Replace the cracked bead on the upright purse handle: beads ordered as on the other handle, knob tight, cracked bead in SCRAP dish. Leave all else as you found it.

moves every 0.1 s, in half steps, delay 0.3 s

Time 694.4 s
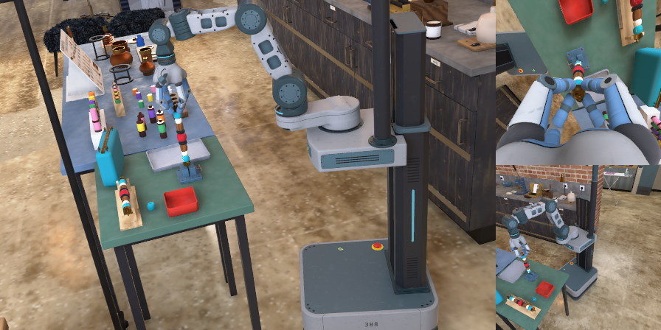C528 R417688710500600501429500570020t500481657i520500657m500520658r480500658e489619707

R499500502500390500500
R500498500500390500500
R500498500500390500500
R499500502500390500500
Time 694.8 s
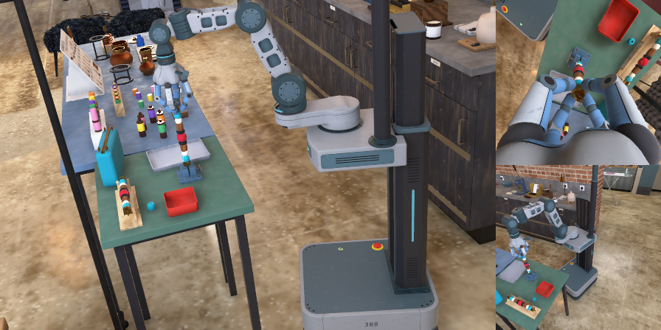C528 R417688710500600500401500486020t500481657i520500657m500520658r480500658e489619712

R499498502500390500500
R499498502500390500500
R500500500500390500500
R500498500500390500500
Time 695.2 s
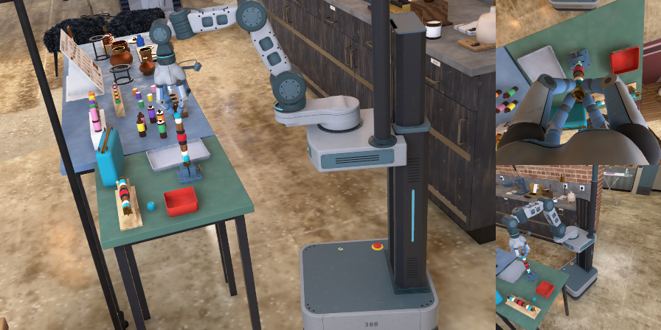C528 R417688710500600500442500419020t500481657i520500657m500520658r480500658e489619715

R499498502498390499500
R499498502498390499500
R500496500499390502500
R500496500499390502500
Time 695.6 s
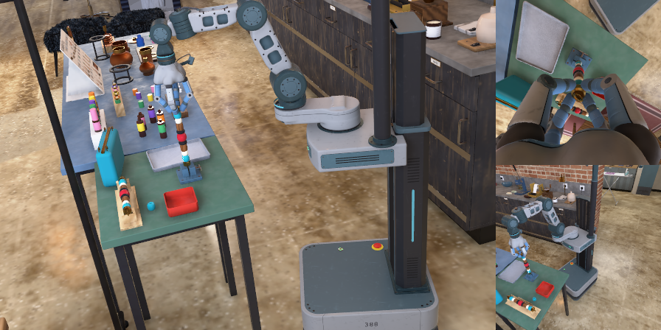C528 R417688710500600500509500400020t500481657i520500657m500520658r480500658e489619717

R500494500500390500500
R500494500500390500500
R500494500500398500500
R500494500499434502500
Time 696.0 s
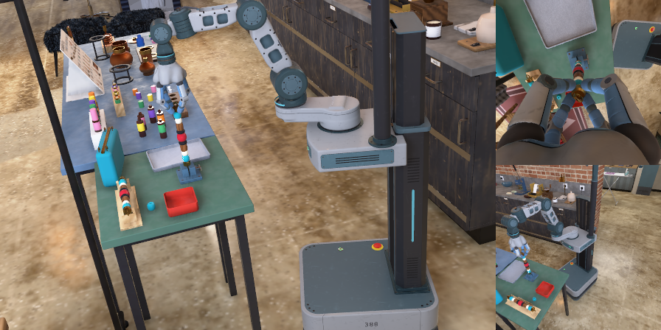C528 R417688710500600500584500446020t500481657i520500657m500520658r480500658e488620721

hold
hold
hold
R500496500500508500500t500504498i495500498m499493497r507500497
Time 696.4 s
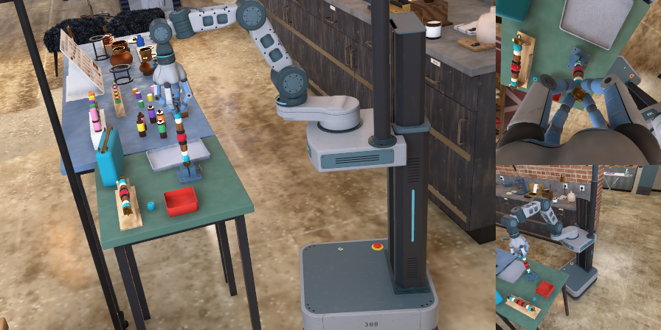C528 R417688710500600500600500492020t500481657i520500657m500520658r480500658e488620723

R500498500500518500500t500499500i501500500m500499500r499500500
R500498500500530500500t500498500i502500500m500502500r498500500
R500500500500546500500t500496500i504500500m500504500r496500500
R500502500500572500500t500493499i507500499m500506499r493500499
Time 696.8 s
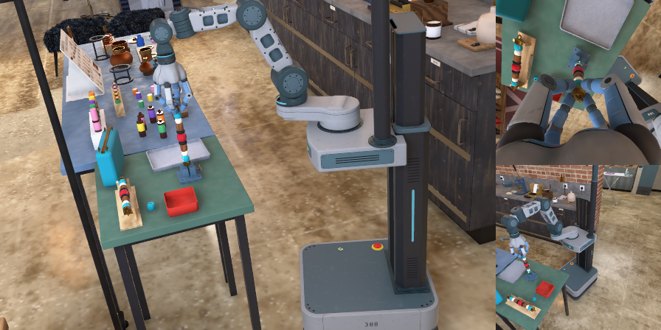C528 R417688710500600500599500488021t500480658i520500657m500520658r480500658e488620723

R500502500501594498500t500494500i505500500m500506499e502496481
R502500501501606498500m500503500r496500500
R501500498500608500500m500501500r499500500
R500500500500608500500
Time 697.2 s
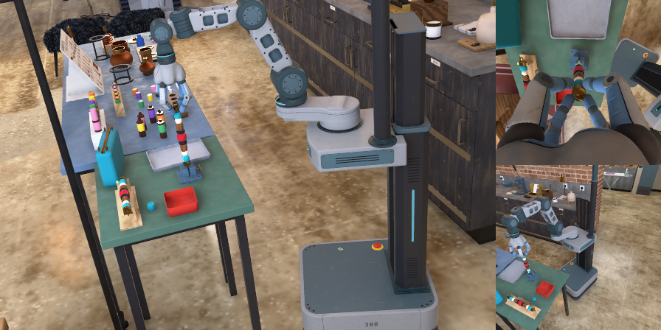C528 R417688710500600500586500448031t500475657i525500657m500525658r475500658e488620722

R499500502500608500500
R500502500501608498500
R501500498500610500500
R500500500500610500500
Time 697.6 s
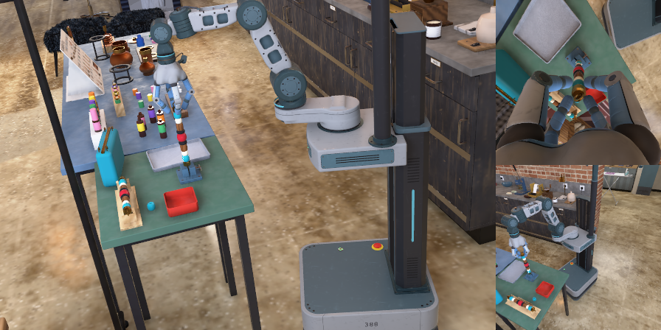C528 R417688710500600500523500403035t500473657i527500657m500527658r472500657e489619718

R500500500500608500500
R500500500500608500500
R500498500500608500500
R502498501500608500500
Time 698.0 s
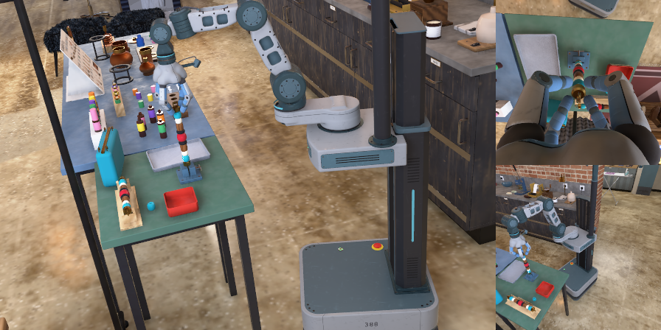C528 R417688710500600500438500421035t500473657i527500657m500527658r473500657e489618714

R500500500500608500500
R500500500500608500500
R500500500500608500500
R500500500500608500500
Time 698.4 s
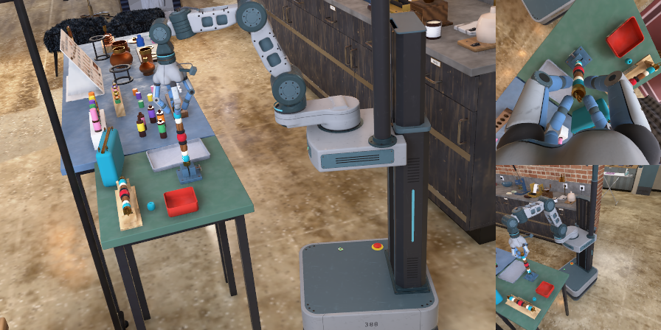C528 R417688710500600500401500490035t500473657i527500657m500527658r473500657e489618711

R500500500500608500500
R500500500500608500500
R500500500500610500500
R500500500500610500500
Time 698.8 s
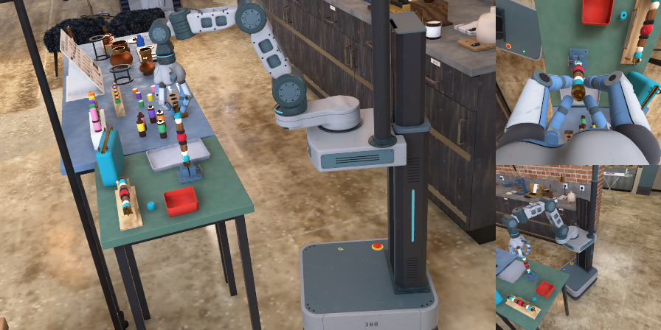C528 R417688710500600500417500556035t500473657i527500657m500527658r473500657e489619709

R500500500500608500500
R500500500500608500500
R500500500502608501500
R500500500502608501500
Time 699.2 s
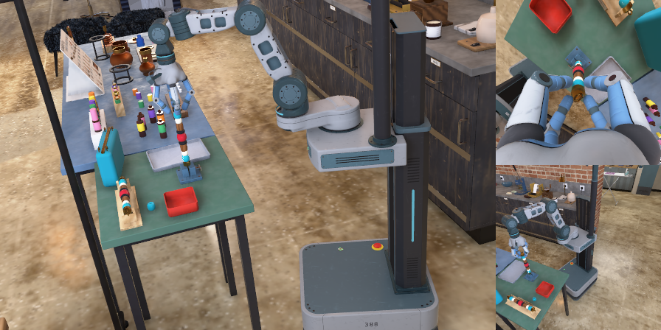C528 R417688710500600500483500599035t500473657i527500657m500527658r473500657e489619706

R500500500500608500500
R502500501500608500500
R500498500500602500500
R501498498500564500500
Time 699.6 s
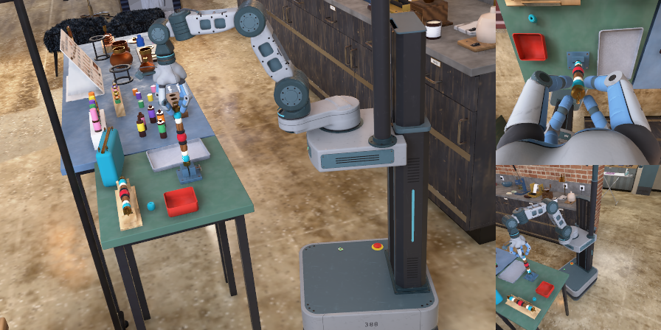C528 R417688710500600500559500581035t500473657i527500657m500527658r473500657e489620703

R500500500500524500500
hold
hold
R500500500500492500500t500506500i495500500m500494500r506500500
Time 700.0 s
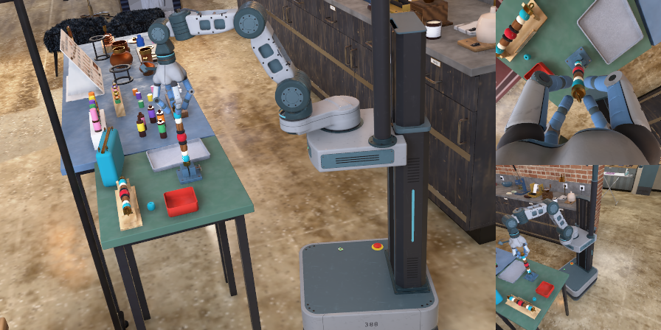C528 R417688710500600500594500535035t500473657i527500657m500527658r473500657e489620701

R500500500500484500500t500503499i499500499m500498499r502500499
R500500500500484500500t500504498i493500497m500493497r507500497
R500500500500488500500t500505500i496500500m500495500r505500500
R500500500500486500500t500503501m500497501r503500501
